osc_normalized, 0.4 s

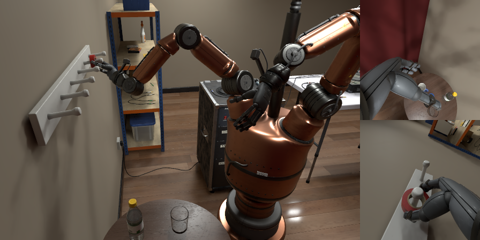R 416 -681 1403, 56 -68 46, -69 -70 -19, 54, tips 13 7 105, 20 74 106, 6 74 105, -9 37 47. L 451 2 1376, 29 -73 -61, -77 -56 30, 81, tips 13 10 103, 18 -89 104, 3 -89 105, -11 -90 102. Camera 1058 247 1700, -71 -52 -48, -59 81 0

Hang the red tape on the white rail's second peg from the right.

[0.018, -0.021, -0.038, 0.000, 0.000, 0.000, 0.01, 0.000, 0.000, 0.000, 0.000, 0.000, 0.000, 0.000, 0.000, 0.000, 0.000, 0.000, 0.000, 0.000, 0.000, 0.000, 0.000, 0.000, 0.000, -1.00, 0.000, 0.000, 0.000, 0.000, 0.000, 0.000, 0.000, 0.000, 0.000, 0.000, 0.000, 0.000]
